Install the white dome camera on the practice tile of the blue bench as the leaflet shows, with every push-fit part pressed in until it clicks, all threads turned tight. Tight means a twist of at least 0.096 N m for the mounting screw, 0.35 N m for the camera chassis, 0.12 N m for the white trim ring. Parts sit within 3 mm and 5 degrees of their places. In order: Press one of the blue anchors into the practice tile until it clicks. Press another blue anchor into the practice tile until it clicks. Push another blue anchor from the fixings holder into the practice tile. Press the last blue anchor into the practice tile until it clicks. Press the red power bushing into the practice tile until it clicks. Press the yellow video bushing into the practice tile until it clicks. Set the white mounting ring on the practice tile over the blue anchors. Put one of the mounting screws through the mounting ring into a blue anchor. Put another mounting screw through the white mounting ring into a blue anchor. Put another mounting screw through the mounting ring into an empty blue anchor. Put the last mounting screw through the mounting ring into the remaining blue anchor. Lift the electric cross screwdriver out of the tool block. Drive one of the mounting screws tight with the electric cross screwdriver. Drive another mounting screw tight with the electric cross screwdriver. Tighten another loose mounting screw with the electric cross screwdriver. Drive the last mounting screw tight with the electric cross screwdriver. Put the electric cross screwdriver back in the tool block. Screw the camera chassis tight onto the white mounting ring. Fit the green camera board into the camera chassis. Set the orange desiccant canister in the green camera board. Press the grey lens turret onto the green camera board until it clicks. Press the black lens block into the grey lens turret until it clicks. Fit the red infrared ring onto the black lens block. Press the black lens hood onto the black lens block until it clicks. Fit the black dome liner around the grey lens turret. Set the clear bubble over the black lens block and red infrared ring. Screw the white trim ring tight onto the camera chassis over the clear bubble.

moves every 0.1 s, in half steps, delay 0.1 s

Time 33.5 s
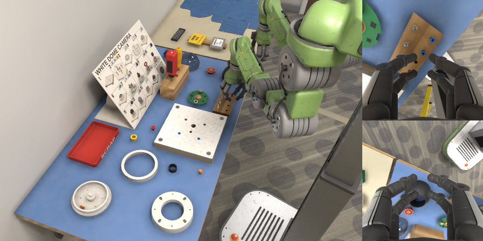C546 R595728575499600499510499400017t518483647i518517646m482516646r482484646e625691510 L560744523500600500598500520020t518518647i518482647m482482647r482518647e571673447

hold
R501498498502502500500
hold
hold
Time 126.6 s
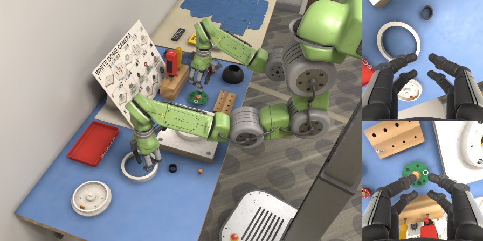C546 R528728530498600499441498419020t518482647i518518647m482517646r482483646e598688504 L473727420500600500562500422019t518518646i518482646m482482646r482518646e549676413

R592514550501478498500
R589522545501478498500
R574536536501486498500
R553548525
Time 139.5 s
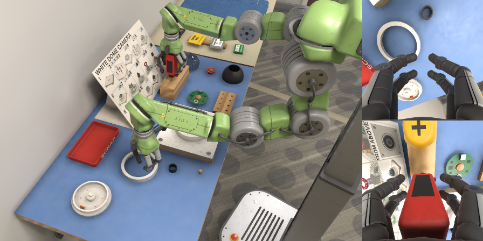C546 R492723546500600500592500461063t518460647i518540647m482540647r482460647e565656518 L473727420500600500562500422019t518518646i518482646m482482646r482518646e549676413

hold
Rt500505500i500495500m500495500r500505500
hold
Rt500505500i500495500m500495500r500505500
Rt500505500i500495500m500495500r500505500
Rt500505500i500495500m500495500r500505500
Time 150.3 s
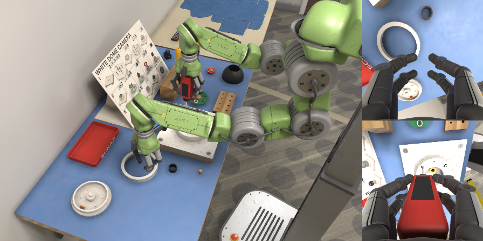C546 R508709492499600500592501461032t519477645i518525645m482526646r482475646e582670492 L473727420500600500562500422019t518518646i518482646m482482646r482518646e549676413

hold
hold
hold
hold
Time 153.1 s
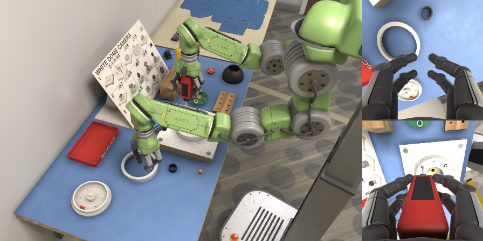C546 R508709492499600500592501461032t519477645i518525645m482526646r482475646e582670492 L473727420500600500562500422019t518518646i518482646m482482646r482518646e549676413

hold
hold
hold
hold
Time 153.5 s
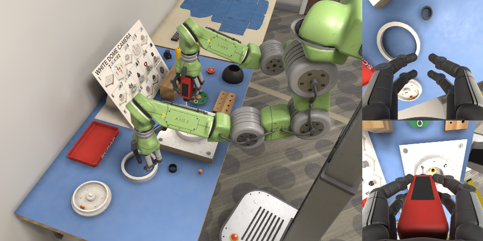C546 R508709492499600500592501461032t519477645i518525645m482526646r482475646e582670492 L473727420500600500562500422019t518518646i518482646m482482646r482518646e549676413

hold
hold
hold
hold
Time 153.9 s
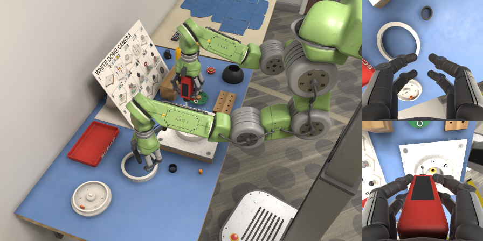C546 R508709492499600500592501461032t519477645i518525645m482526646r482475646e582670492 L473727420500600500562500422019t518518646i518482646m482482646r482518646e549676413

hold
hold
hold
hold
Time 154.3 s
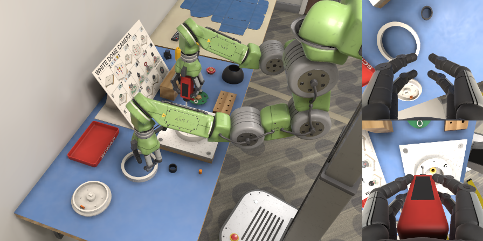C546 R508709492499600500592501461032t519477645i518525645m482526646r482475646e582670492 L473727420500600500562500422019t518518646i518482646m482482646r482518646e549676413

hold
hold
hold
hold
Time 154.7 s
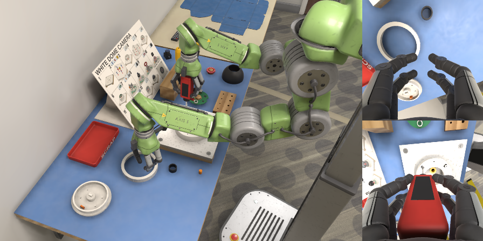C546 R508709492499600500592501461032t519477645i518525645m482526646r482475646e582670492 L473727420500600500562500422019t518518646i518482646m482482646r482518646e549676413

hold
hold
hold
hold
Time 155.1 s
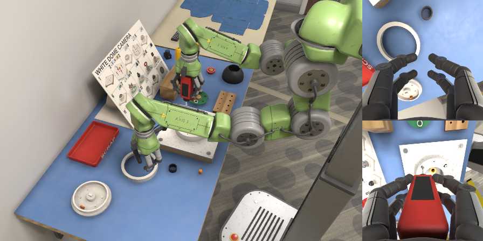C546 R508709492499600500592501461032t519477645i518525645m482526646r482475646e582670492 L473727420500600500562500422019t518518646i518482646m482482646r482518646e549676413

hold
hold
hold
R507514503
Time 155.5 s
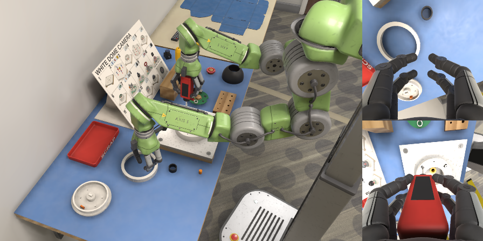C546 R508709492499600500592501461032t519477645i518525645m482526646r482475646e582670492 L473727420500600500562500422019t518518646i518482646m482482646r482518646e549676413

R506506501
R506498501
R506492501
R504488501
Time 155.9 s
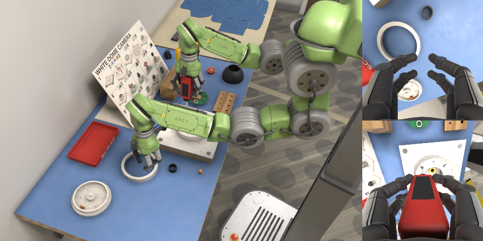C546 R508709492500600500592500461032t519477645i518525645m482526646r482475646e582670491 L473727420500600500562500422019t518518646i518482646m482482646r482518646e549676413

R504484501e500482500 Le498502500
hold
hold
hold
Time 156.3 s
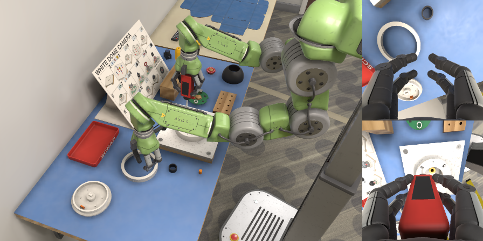C546 R508707492500600500592500461032t519477645i518525645m482526646r482475646e583668491 L473727420500600500562500422019t518518646i518482646m482482646r482518646e549676413

hold
hold
hold
R504496501
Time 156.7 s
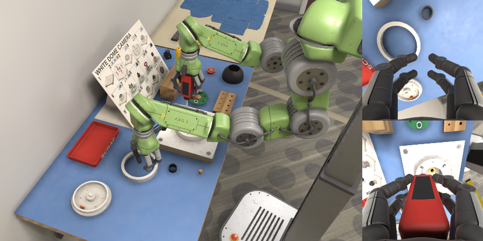C546 R508708492500600500592500461032t519477645i518525645m482526646r482475646e583668491 L473727420500600500562500422019t518518646i518482646m482482646r482518646e549676413

R503498505
hold
R503500503
R504502499
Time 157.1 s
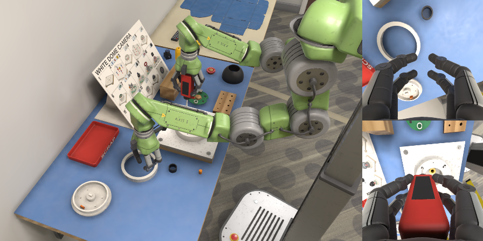C546 R508708493500600500592500461032t519477645i518525645m482526646r482475646e583668492 L473727420500600500562500422019t518518646i518482646m482482646r482518646e549676413

R504504499
R504504499
R504504501
R504506501
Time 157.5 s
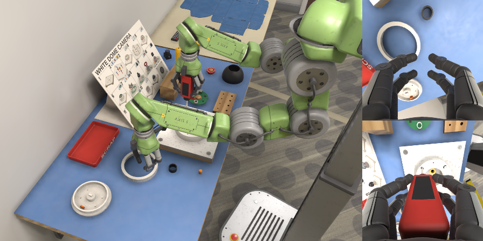C546 R508709493500600500592500461032t519477645i518525645m482526646r482475646e583669492 L473727420500600500562500422019t518518646i518482646m482482646r482518646e549676413

R504508501
R502508501
R504510501
R504512501
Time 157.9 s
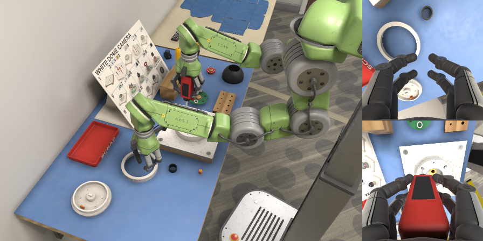C546 R508710493499600500592501461032t519477645i518525645m482526646r482475646e583669492 L473727420500600500562500422019t518518646i518482646m482482646r482518646e549676413

hold
hold
R504512501
hold
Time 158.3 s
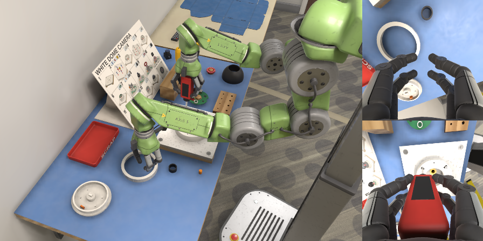C546 R508710493499600500592501461032t519477645i518525645m482526646r482475646e583669492 L473727420500600500562500422019t518518646i518482646m482482646r482518646e549676413

hold
hold
hold
hold
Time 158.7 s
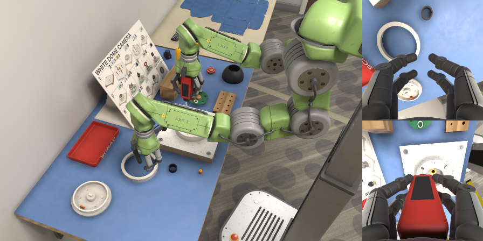C546 R508710493499600500593501462032t518476646i518525645m482527646r482475646e582669492 L473727420500600500562500422019t518518646i518482646m482482646r482518646e549676413

hold
hold
R506514501
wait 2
R503484497500502500500
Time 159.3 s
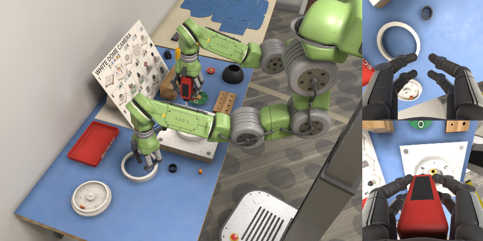C546 R508710493499600500593501463032t518476646i518525645m482527646r482476646e582669492 L473727420500600500562500422019t518518646i518482646m482482646r482518646e549676413

R500456490500500500500
R490436465
R479422437499502502500
R481456418
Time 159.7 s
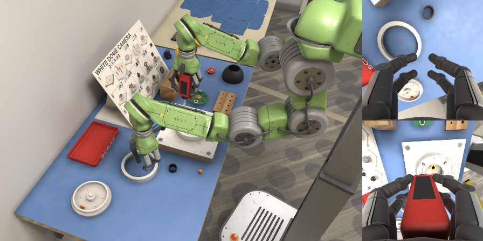C546 R505701487500600500593500464032t519477646i518525646m482527647r482475646e580663489 L472727421500600500562500422019t518518646i518482646m482482646r482518646e549676413

R479488421498502499500
R482510449
R488522476
R497520495
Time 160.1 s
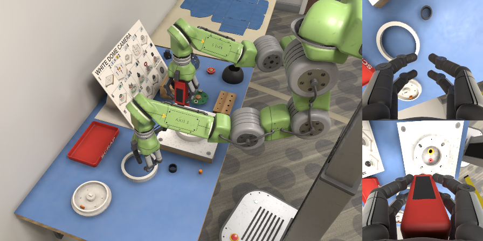C546 R501702474501600499593499463032t519477646i518525646m482527647r482475646e575662484 L473727420500600500562500422019t518518646i518482646m482482646r482518646e549676413

R502510500
R506504499
hold
hold
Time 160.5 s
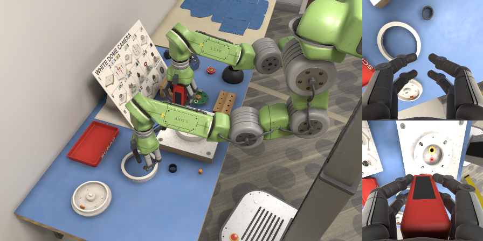C546 R501704474501600499593499463032t519477646i518525646m482527647r482475646e575663484 L473727421500600500562500422019t518518646i518482646m482482646r482518646e549676413

hold
hold
hold
hold
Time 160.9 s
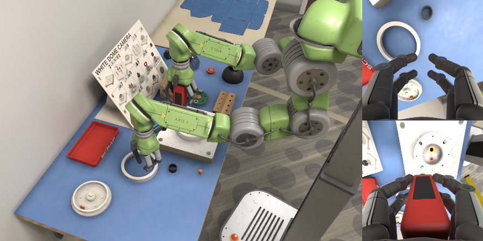C546 R501704474501600499593499463032t519477646i518525646m482527647r482475646e575663484 L473727420500600500562500422019t518518646i518482646m482482646r482518646e549676413

hold
R506498499
R506502499
R504506499
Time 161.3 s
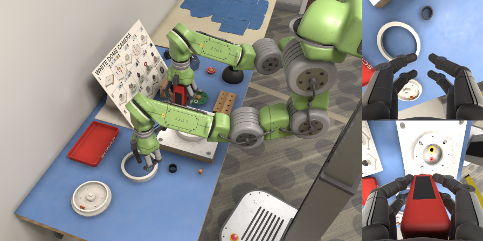C546 R501705474500600498593499463032t519477646i518525646m482527647r482475646e575664484 L473727420500600500562500422019t518518646i518482646m482482646r482518646e549676413

R502506501
R502506501
R504506501
R504508501
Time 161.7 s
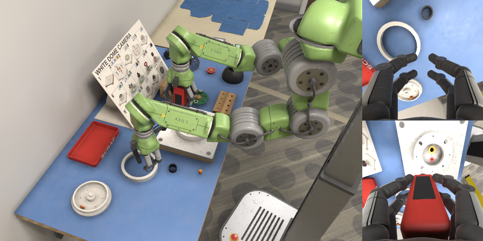C546 R501707474501600498593499463032t519477646i518525646m482527646r482475646e575665484 L473727420500600500562500422019t518518646i518482646m482482646r482518646e549676413

R504508501
R504510501
R504514501
R504516501
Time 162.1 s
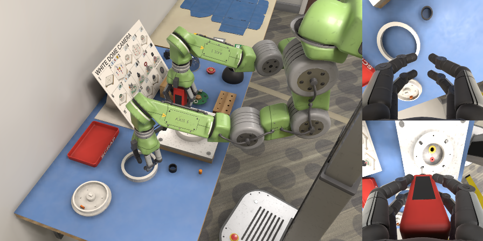C546 R501707474500600498593500463032t519477645i518525646m482526646r482475646e575665484 L473727420500600500562500422019t518518646i518482646m482482646r482518646e549676413

hold
hold
R507516503
R507516503
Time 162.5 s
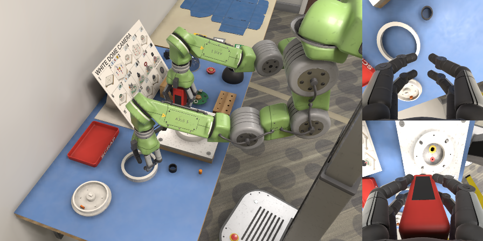C546 R501707474500600498593499463032t519477645i518525646m482526646r482475646e575665484 L473727420500600500562500422019t518518646i518482646m482482646r482518646e549676413

R506518501
hold
hold
R507518503
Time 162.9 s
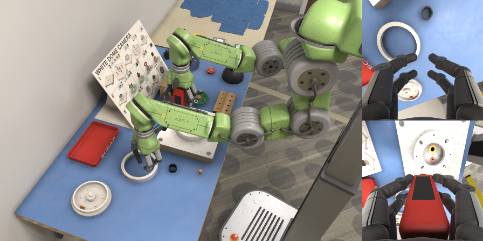C546 R501708474500600498593499463032t519477645i518525646m482526646r482475646e575666484 L473727420500600500562500422019t518518646i518482646m482482646r482518646e549676413

hold
R507518503
hold
hold
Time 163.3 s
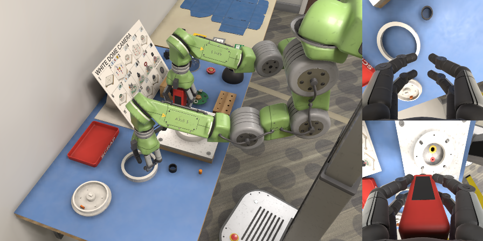C546 R501708474500600498593499463032t519477645i518525646m482526646r482475646e575666484 L473727420500600500562500422019t518518646i518482646m482482646r482518646e549676413

R506518501
hold
hold
R507518503
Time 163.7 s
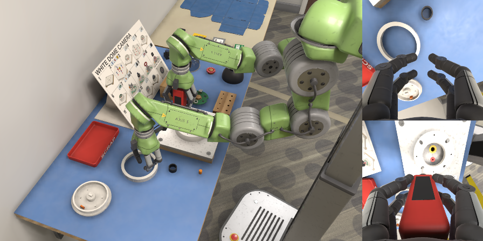C546 R501709474500600498593499463032t519477645i518525646m482526646r482475646e575666484 L473727420500600500562500422019t518518646i518482646m482482646r482518646e549676413

hold
hold
R506518501
hold
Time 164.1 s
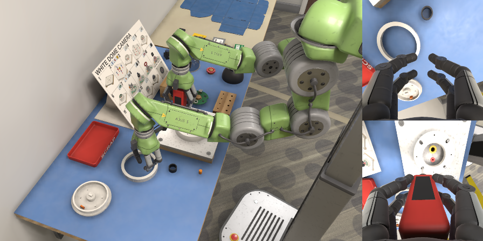C546 R501709474500600498593499463032t519477645i518525646m482526646r482475646e575666484 L473727420500600500562500422019t518518646i518482646m482482646r482518646e549676413

hold
R507516503
R507516503
hold
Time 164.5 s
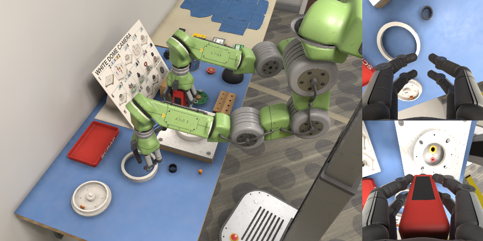C546 R501710474500600498593499463032t519477645i518525646m482526646r482475646e575667484 L473727420500600500562500422019t518518646i518482646m482482646r482518646e549676413

hold
hold
hold
hold
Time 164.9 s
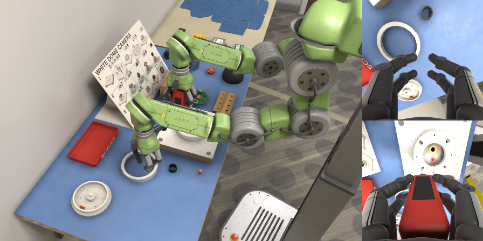C546 R501710474500600498593499463032t519477645i518525646m482526646r482475646e575667484 L473727420500600500562500422019t518518646i518482646m482482646r482518646e549676413

hold
hold
hold
hold
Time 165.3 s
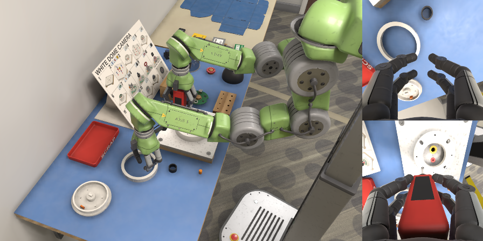C546 R501710474500600498594499465032t518476646i518525646m482527646r482476646e575667484 L473727420500600500562500422019t518518646i518482646m482482646r482518646e549676413

R506514501
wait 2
R506490501500502500500
R510466500500500500500
R521446493
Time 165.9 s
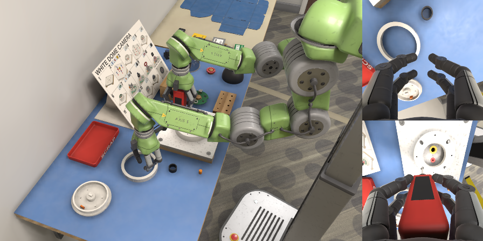C546 R501710474501600499594499466032t518476646i518525646m482526646r482475646e576666484 L473728420500600500562500422019t518518646i518482646m482482646r482518646e549676413

R538430485
R565434479
R584472474
R575492476499500496500
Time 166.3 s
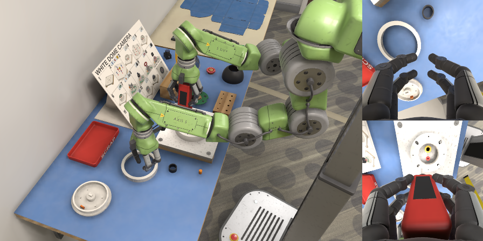C546 R510699471499600498594501465032t519477646i518525646m482527647r482476646e584664483 L473727420500600500562500422019t518518646i518482646m482482646r482518646e549676413

R557510481501500494500
R532522488
R515524494
R510516498
